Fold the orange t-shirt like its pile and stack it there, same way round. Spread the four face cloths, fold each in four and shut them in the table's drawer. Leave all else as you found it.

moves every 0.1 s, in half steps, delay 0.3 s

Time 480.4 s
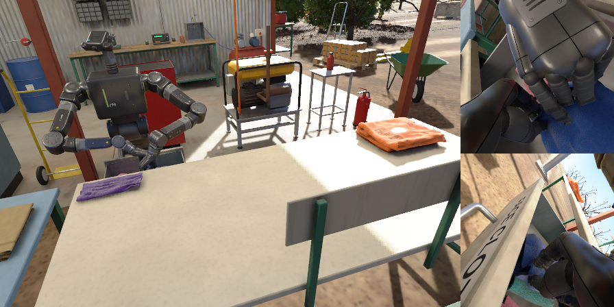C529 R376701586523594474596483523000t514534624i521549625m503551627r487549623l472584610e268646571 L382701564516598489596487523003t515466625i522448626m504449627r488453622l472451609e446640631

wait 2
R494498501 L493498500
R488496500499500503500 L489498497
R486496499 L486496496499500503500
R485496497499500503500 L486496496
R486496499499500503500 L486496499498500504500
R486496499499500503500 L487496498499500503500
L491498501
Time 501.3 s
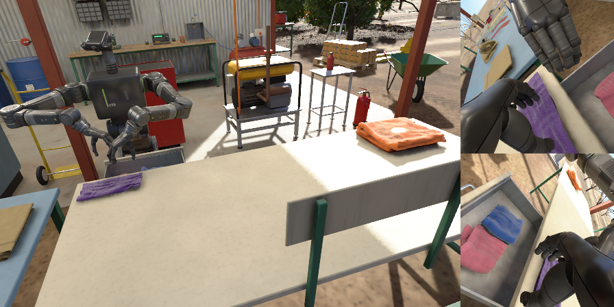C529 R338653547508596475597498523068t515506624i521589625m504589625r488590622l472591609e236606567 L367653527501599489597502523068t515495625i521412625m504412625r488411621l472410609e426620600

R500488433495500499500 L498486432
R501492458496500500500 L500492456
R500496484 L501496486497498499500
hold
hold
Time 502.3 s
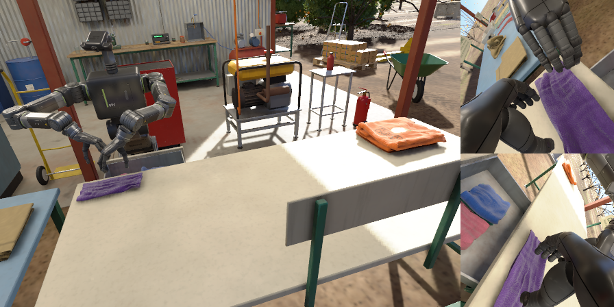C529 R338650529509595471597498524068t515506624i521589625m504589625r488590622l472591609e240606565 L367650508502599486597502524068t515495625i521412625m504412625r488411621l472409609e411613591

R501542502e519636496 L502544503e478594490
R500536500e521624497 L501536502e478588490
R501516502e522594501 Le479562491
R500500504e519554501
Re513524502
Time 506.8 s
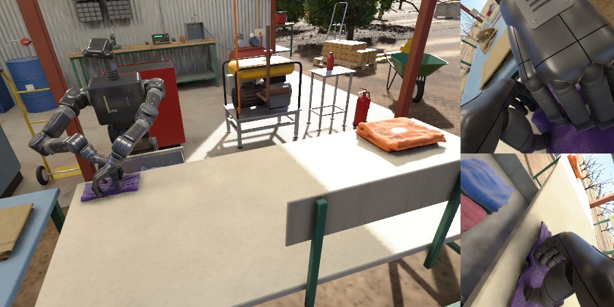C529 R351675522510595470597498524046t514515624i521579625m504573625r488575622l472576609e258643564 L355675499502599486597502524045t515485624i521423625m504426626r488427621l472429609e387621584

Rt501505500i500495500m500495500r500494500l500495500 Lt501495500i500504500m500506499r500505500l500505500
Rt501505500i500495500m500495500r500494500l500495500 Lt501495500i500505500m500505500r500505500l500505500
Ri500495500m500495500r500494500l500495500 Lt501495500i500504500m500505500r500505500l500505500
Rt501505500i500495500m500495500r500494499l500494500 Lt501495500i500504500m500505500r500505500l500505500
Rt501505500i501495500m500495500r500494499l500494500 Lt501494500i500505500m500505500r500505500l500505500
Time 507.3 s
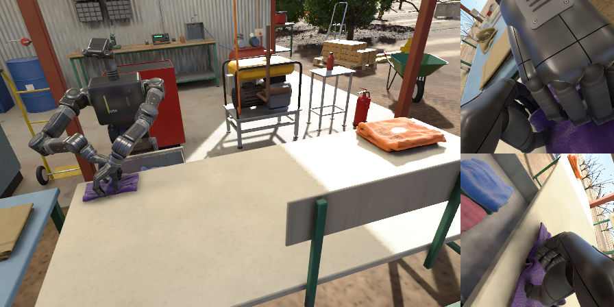C529 R351675522510595470597498524034t514520624i521573625m504565625r488565622l472570609e258643564 L355675499502599486597502524034t514481624i521430625m504433625r488435621l472437609e387621584

Rt501505500i501495500m500495500r500494500l500494500 Lt501494500m500505500r500505500l500505500
Rt501505500i500495500m500495500l500494500 Lt501494500i500504500m500505500r500505500l500505500
Rt501505500i500494500m500495500r500495500l500494500 Lt500493500i500505500m500506500r500505500l500505500
Rt501506500i500494500m500494500r500494500l501494500 Lt500493500m500506499r500505500l500505500
Rt501506500i500494500m500494500l501494500 Lt500492500i500505500m500506499r500505500l500504500
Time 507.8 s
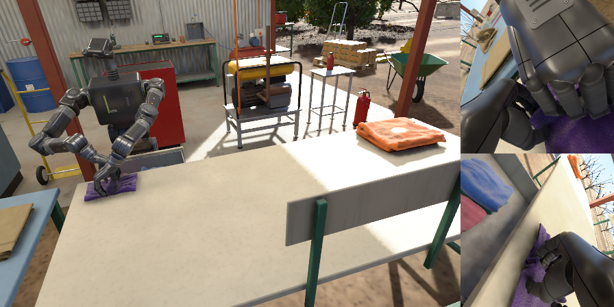C529 R351675522510595470597497524022t514526624i521567626m504557626r488556622l472560609e258643564 L355675499502599486597502524023t515476625i521436625m504440626r488443622l472445609e387621584

Rt501507500i500493500m500494500r500495500l500494500 Lt501496499i501505500m500507499r500505500
Rt501508499i500493499m500493499r500496500l500494500 Li501506500r500505500
Rt501504499i500492499 Li500507500m500507499
Ri500492499m500497498 Li500507500m500502499
Li500508499
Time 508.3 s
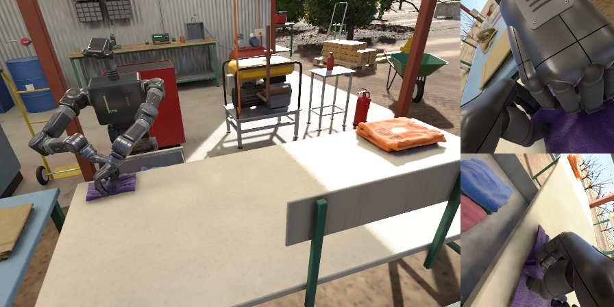C529 R351675522510595470597497524013t514529625i521561626m504552627r488549622l472552610e258643564 L355675499502599486597502524016t514474625i521441626m504445626r488450622l472450609e387621584

Rt501505499i500493499 Lt500494499i500505498m500503498
Rt502521494i500491496m501493497 Lt502477494i499512495m500508497
Rt505537485i499483491m501488494 Lt504462485i498519490m501512494
Rt507548475i498477487m502484491 Lt506454476i498524487m501515492
Lt506457477
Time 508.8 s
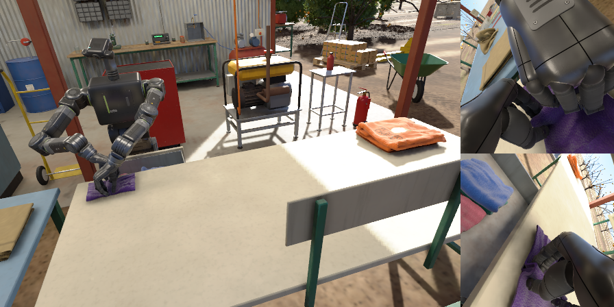C529 R351674522510595470597497524009t514529625i521554626m504551626r488547622l472548610e258643564 L355675499501599486597502524010t515473625i521447626m504447626r488453622l472451609e387621584

Ri498478489m504484492
Ri498477489r500499499 Li498523488m499516492
Rt507545476 Lt506458477i498524488
R499506503i498476488 Lt506457477
Li498524488m500517492
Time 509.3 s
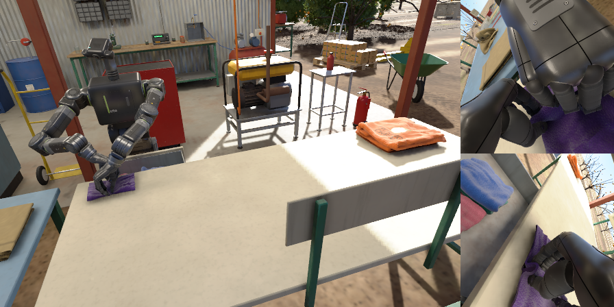C529 R351675522510595470597498524005t514533624i521553625m503552627r487548623l472548610e258643564 L355675499502599486597502524004t515468624i521449625m506448626r488453622l472451609e387621584

Ri498476488m502482490 Lt506456477i498525488
Lm501517492
Rt507546475 Lt507455476i497525486
Ri498476488 Lt507453476i497525487
Rt508546475 Lt507453475
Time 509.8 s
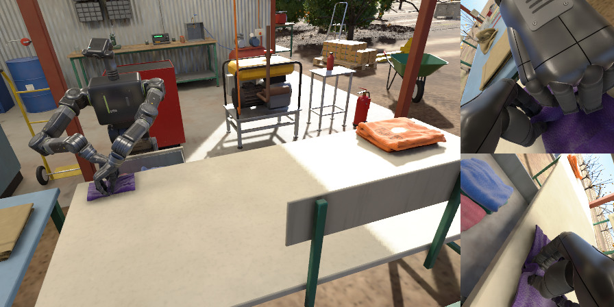C529 R351675522510595470597497524005t514533624i521553625m503552627r487548622l472548610e258643564 L355674499501599486597502524004t514469624i521451625m503449626r488453622l472451609e387621584

hold
Ri498475488 Lt507453475i496525486
hold
Ri498475487
Rt508547475
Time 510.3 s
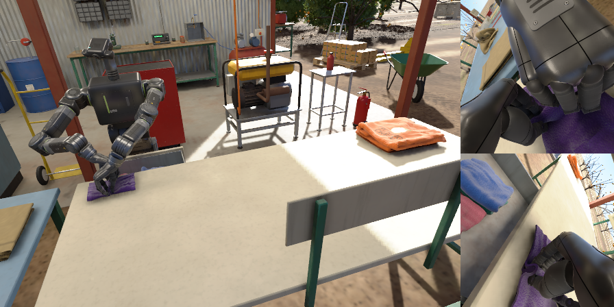C529 R351675522510595470597497524004t513532625i520552626m502551627r487549622l472548610e258643564 L355674499502599486597502524003t515469625i522451625m502450626r488453622l472451609e387621584

Rt508548474m503483491
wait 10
R499496503 L503496505
R499484503 L503484505
R499474503 L503476505
R500468504 L502468503
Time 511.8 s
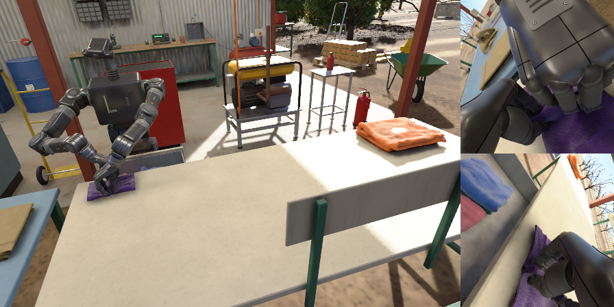C529 R351674522510595470597497524004t514532625i521552626m504552627r487548622l472548610e258643564 L355674499502599486597502524003t515468625i522450626m502450627r488453622l472451609e387621584

R500466504 L500464504t506454475
R500464504 L501462506e511480498
R498456508 L501456509e525480499
R497446511 L503446512e532476500
R496438514 L499438514e531472501
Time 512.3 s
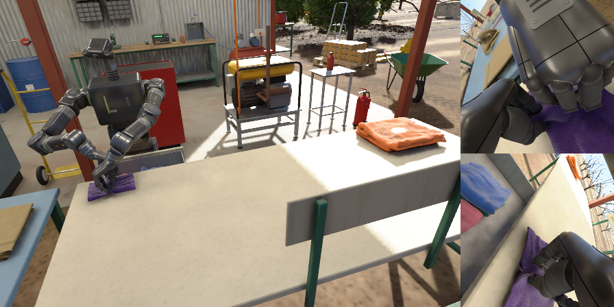C529 R351668522509595470597498524004t514532625i521552626m504552627r487549622l472548610e258640563 L355668499502599486597501524002t515467625i522450626m502450627r488453622l472451609e391620584

R496436514 L500436516e526466501
R496438514 L500438516e522464501
R495438512 L499436514e516466500
R496438514 L499438514e512468500
R496436514 L499436514
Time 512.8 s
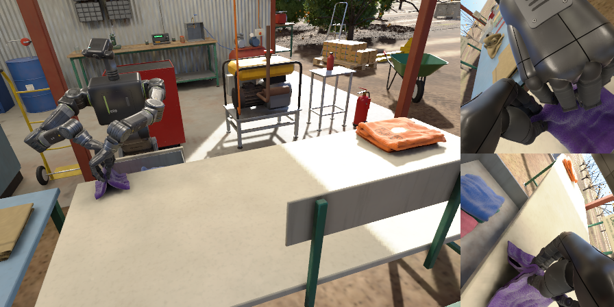C529 R350655524509595471597498524004t514532625i521552626m504552628r487549622l472548610e257633561 L354655502502599486597501524002t515467625i522450626m502450627r488453622l472451609e400612585

R496436514 L501436513
R496442514 L500440512
R499460510 L499460510
hold
hold
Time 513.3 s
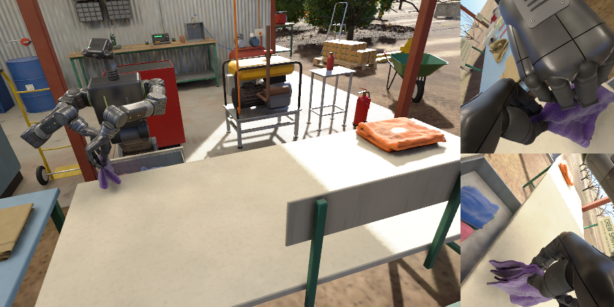C529 R349642526509595470597498524004t514532625i521552626m504552628r487549622l472548610e258628559 L354642504502599486597501524002t515467625i522450626m502450627r488453622l472451609e402606585

hold
hold
L502498503
hold
R499498503
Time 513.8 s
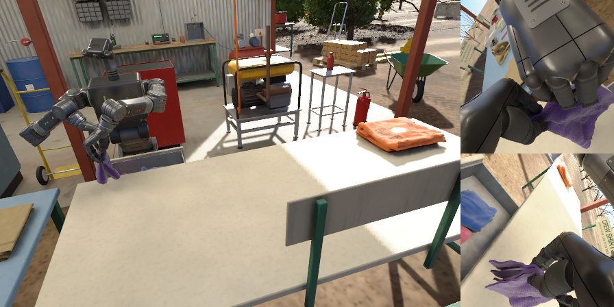C529 R349637527509595471597498524004t514532625i521552626m504552628r487549622l472548610e258626558 L354637505502599487597501524002t515467625i522449626m502450627r488453622l472451609e402604585

hold
hold
hold
hold
hold
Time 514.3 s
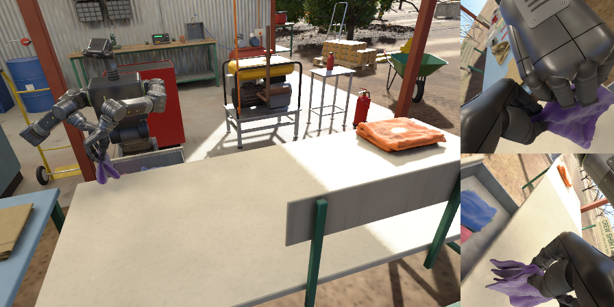C529 R348637527509595471597498524004t514532625i521552626m504552628r487549622l472548610e258626558 L354637505502599487597501524002t515467625i522449626m502450627r488453622l472451609e402604585

hold
hold
hold
hold
hold
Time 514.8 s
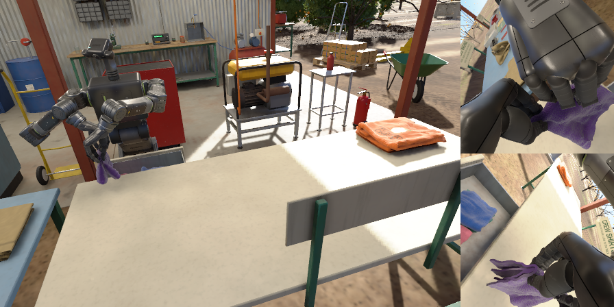C529 R348637527509595471597498524004t514532625i521552626m504552628r487549622l472548610e258626558 L354637505502599487597501524002t515467625i522449626m502450627r488453622l472451609e402604585

hold
hold
hold
hold
hold
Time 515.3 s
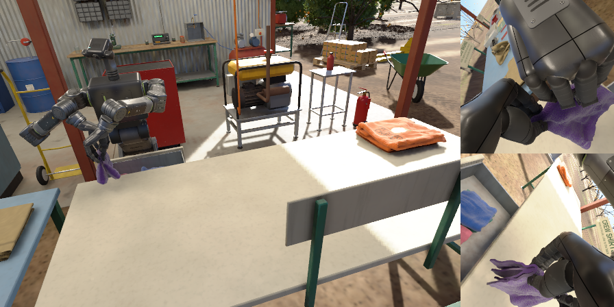C529 R348637527509595471597498524004t514532625i521552626m504552628r487549622l472548610e258626558 L354637505502599487597501524002t515467625i522449626m502450627r488453622l472451609e402604585

hold
hold
hold
hold
hold
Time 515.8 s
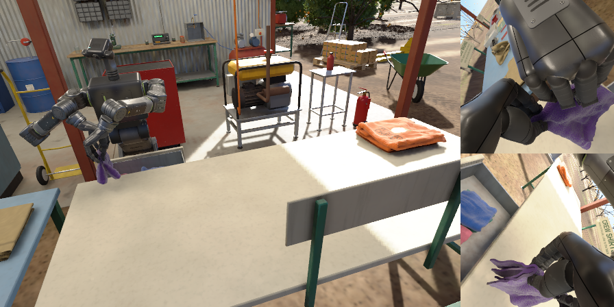C529 R348637527509595471597498524004t514532625i521552626m504552628r487549622l472548610e258626558 L354637505502599486597501524002t515467625i522449626m502450627r488453622l472451609e402604585

hold
hold
R495494531501502502500 L494494529503500501500
R486490556504502502500 L486490556
R481488575506500503500 L483488574505500501500
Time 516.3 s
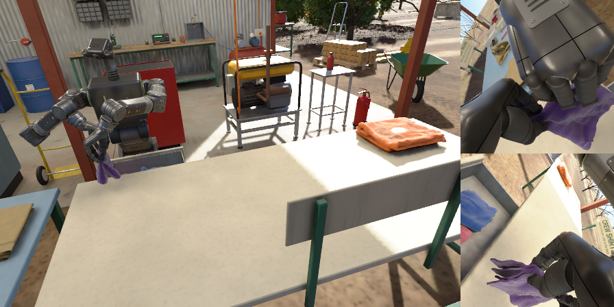C529 R348637527509595471597498524004t514532625i521552626m504552628r487549622l472548610e258626558 L354637505502599487597501524002t515467625i522449626m502450627r488453622l472451609e402604585

R481486575506500503500 L484486576506500503500
R480488574505500501500e473494509 L483488574508500502500e544502516
R479488572507500500500 L482488573506500503500e541498515
R480488574508500502500 L482488573505500501500
R481492571506500503500 L481492571505500501500
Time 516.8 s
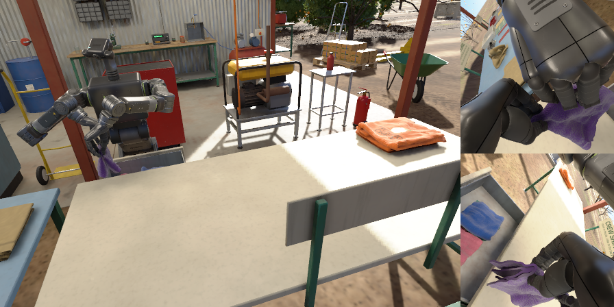C529 R345635539508596473597499524004t514532625i521552626m504552628r487549622l472548610e253626559 L350635517501599490597501524002t515467625i522449626m502450627r488453622l472451609e413606588

R483508563504500502500 L481508564505500501500
R483528554503500501500 L483526554
R481540548 L484540548
R481544548 L483542547
R481544548 L484544548
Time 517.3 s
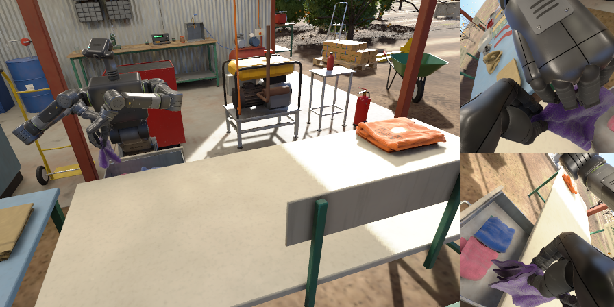C529 R340635557507597478597499524004t514532625i521552626m504552628r487549622l472548610e246626562 L345635535500600494597502524002t515467625i522449626m502450627r488453622l472451609e423608593

R484542548 L484542548e515518510
R483542547 L484542548e514516508
R484542544 L484542544
R484546532 L486546531
R487548517 L487550517
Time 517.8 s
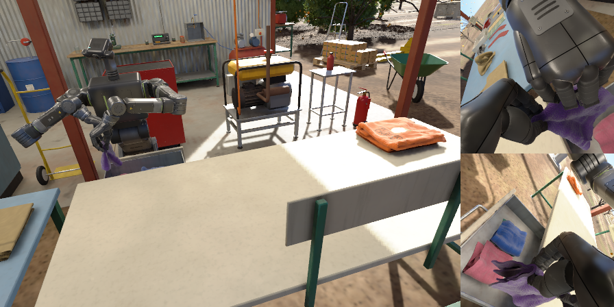C529 R335645567507597478597498524004t514532625i521552626m504552628r487549622l472548610e240631567 L341645545500600495597502524002t515467625i522449626m502450627r488453622l472451609e427613595

R488550507499500503500 L488550507499500503500
R489550504 L490552506
R490550506499500503500 L490550506
R490550506 L491550505
R496544505499500503500 L496544505499500503500
